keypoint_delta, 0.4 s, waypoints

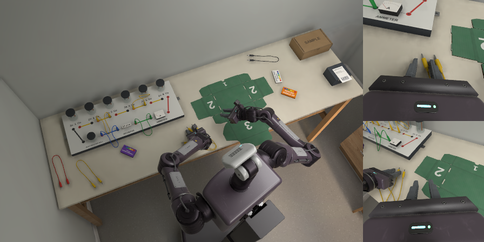R 245 1610 875, -64 64 41, 54 0 84, 27. L 50 1736 822, -37 64 67, 87 0 49, 31. Base. Camera 2612, 0 89 45, 100 0 0

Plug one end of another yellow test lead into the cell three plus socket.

R500500500 L500500500473500485527500515 B500500500
